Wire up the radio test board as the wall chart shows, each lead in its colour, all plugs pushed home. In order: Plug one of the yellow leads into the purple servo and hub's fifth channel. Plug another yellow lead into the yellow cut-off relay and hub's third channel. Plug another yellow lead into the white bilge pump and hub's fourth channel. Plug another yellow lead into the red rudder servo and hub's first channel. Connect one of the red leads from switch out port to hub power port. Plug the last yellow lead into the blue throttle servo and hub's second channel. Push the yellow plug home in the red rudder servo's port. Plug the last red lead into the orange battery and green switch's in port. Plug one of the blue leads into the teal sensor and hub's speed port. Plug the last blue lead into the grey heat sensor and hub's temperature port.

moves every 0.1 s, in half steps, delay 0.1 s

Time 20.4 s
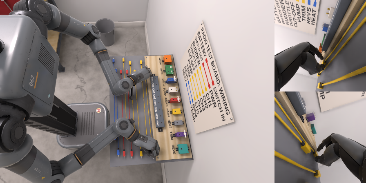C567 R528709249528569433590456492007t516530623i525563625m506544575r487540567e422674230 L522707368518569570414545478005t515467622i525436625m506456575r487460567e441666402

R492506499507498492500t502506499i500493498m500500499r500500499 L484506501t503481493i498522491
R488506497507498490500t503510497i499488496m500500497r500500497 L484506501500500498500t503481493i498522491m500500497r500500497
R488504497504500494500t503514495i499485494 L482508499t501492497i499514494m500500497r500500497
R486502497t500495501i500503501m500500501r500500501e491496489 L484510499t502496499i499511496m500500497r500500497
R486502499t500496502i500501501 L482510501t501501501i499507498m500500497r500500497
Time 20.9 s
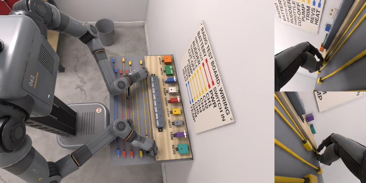C567 R526709249532570436587452491000t517538621i524558623m506544572r487540564e419674228 L519706368522570568416549477000t517454619i524444623m506456570r487460562e439667403

R490504501496500506500t501501500i500497499m500499500r500501500 L484510499503498510500t501505502i500504499m500500497r500500497
R496506504489502519500t500496502i500501501m500500501r500500501 L492510495508498523500t500507502i500502499m500500497
R502506506482504529500t500494502r500500501 L502512494514498533500t500508503i500501500m500500497r500499498
R507508509478502533500t500493502i500501501 L507514492515498537500t499510503i500498501m500500507r500500507
R507508509482502527500t501493502 L505514492512498531500i500498501m500501508r500500507e524496478
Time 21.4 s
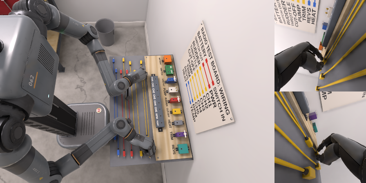C567 R524709249523568431592461493001t516535623i525561625m506544575r487540567e421675229 L517706367512568573411539479000t517461621i525441624m506456566r487459559e440667401

R504506504491502515500t501493501i500500499 L502516496505500518500t500505501i500498501m500500507
Rt502493501 L500516496r500500503
Rt502493501 L498516498500502506500
Li499506499r500500501
Rt503493502
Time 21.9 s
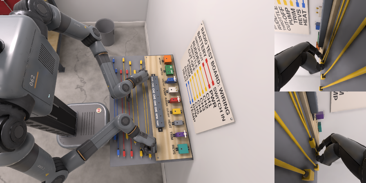C567 R524710250515564425596473495004t515533623i525561625m506544575r487540567e425675232 L517708366503565576406528480004t515467623i525437625m506457574r487460567e443667398

R500500500500500500500 L500500500500500500500t502503501i500501500
Lt503503501
Lt503504501
L500502500
Rt503495501
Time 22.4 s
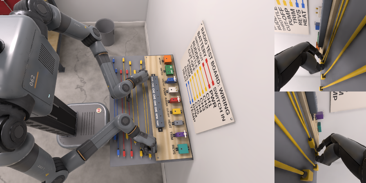C567 R524709250515564425596473495006t516530624i525561625m506544575r487540567e425675232 L517707366503564576406528480003t516467623i525439625m506456574r487460567e444666398

R500504500 Lt503504501
R500508500t503496501
R500512500t501502500i500498500 Lt502500501i500504500
Rt501506500i500496500 L502504500t501497501i500506500
Lt500496500i499506499
Rt502506500i499496500 L502504500t501496499i500506498
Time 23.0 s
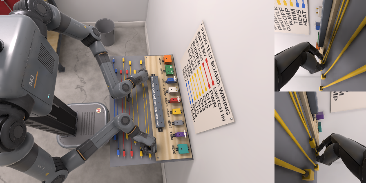C567 R524710250515564425596473495002t515533624i525559625m506544575r487540567e425675233 L517707366503565576406528480001t516467624i524442626m506456574r487460567e444666398

Rt503505499i500497499 Lt503486495i499514494m500500498r500500498
Rt504514495i499487495m500500498r500500498 Lt504477490i498522489m500500497r500500497
Rt505523491i498479490m500500497r500500497 Lt505474489i498523488m500500497r500500497
Rt506525489i498476488m500500497r500500497 Lt505482493i499517492m500500497r500500497
Rt506524490i498476488m500500497r500500497 Lt505491497i499510496m500500497r500500497
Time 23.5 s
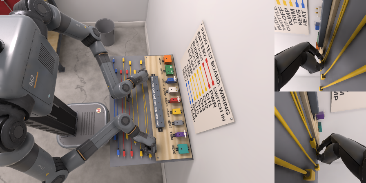C567 R524710250515564425596473495000t513538623i524557624m506544573r487540565e425675233 L517708366503565576406528480000t514464623i524444624m506456571r487460564e444666398

Rm500500497r500500497 Lm500500497r500500497
Rm500500497r500500497 Lt505489497m500500497r500500497
Rt509522491m500500497r500500497 Lm500500497r500500497
hold
Rt510522491m500500497r500501497 Lm500500497r500499498
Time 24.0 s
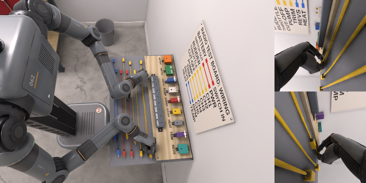C567 R525710250515564425596472495000t511539622i524557624m506544568r487540560e425675232 L517708366503565576406528480000t515466623i524444624m506456567r487460559e444666398

hold
Rm500500497
Rr500501499 Lm500499499r500499499
R500496500 L502494498
R500486502 L502484496
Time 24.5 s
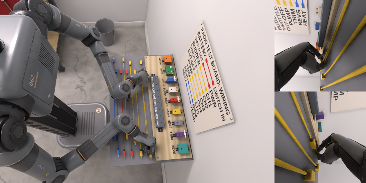C567 R524710250515564425596472495000t512539622i524557624m506544564r487542557e425675232 L517708366503565576406528480000t515466623i524444624m506456564r487458557e444666398

R500472506t510520493i498479490m500501499r500501499 L500472494
R497466508t509512496i499486494 L499464492
R498474506t509509498i499489496 L500474494
Rt508510497
L500500500
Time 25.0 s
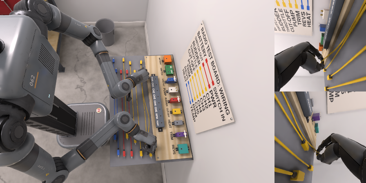C567 R524704251515565425596473495000t516536624i524557624m506545563r486543556e425675233 L517701365503565576406528480000t516466623i524444624m506455563r487458557e445666398

Rt504512496
hold
hold
R500488502508500501500 L500486500490500499500
R500474500520500501500 L500470498480500499500
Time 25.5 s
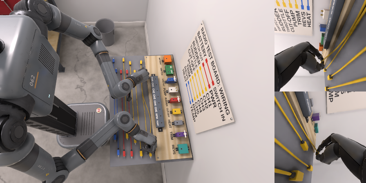C567 R524704251515564425596473495000t517535624i524557625m506545563r486543556e425675233 L517701365503565576406528480000t516466623i524444624m506455563r487458557e445666398

R500458500528500504500t502512496 L502454494472500498500
R500446500534500504500 L503442490466500498500
R506438500536498502500t503515495i499486494 L507434484464500498500t505486496r500499500e499494512
R512436501536498502500t504517494i499484493 L511434479464500498500t505484495i499513495e506496502
R518438503536500504500t504519493i498481491 L518440469464500498500t505486495i499512495e511500489
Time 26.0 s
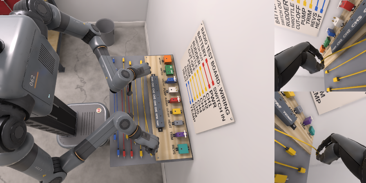C567 R525692252513584447597478488000t515536623i524557624m506545563r486543556e424676233 L518688361504584554406522473000t516465623i524444625m506455563r486457557e443665402

R524440506536500504500t505522492i498479490e531500514 L521446461464500498500t504489496i499510496e511502479
R530446508536500502500t506524491i498478489e539496517 L523454453464500498500e514502471
R535450510538500503500t507517494i499484493 L526462450464500498500
R541456511538500503500t507510497i499490496 L526470446462500497500
R547464513536500502500 L528478444462500497500t503487496i499512495
